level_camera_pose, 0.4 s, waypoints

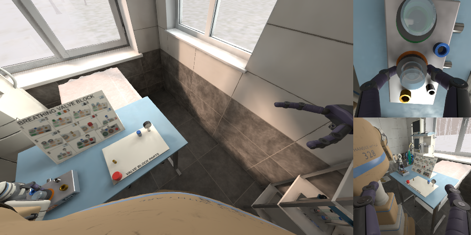R 322 258 192, -98 19 6, 8 12 99, 126, tips 0 -74 146, 0 74 147. L -629 660 53, 0 100 0, -66 0 75, 51, tips 0 34 146, 0 -34 146. Base. Camera 728, 0 78 62, 100 0 0
R581565298402519506508512599126t500500500i500500500 L343665263500600500434500575051t500500500i500500500 B500500500

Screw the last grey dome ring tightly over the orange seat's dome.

L343664263500600500426500567061t500505500i500494500
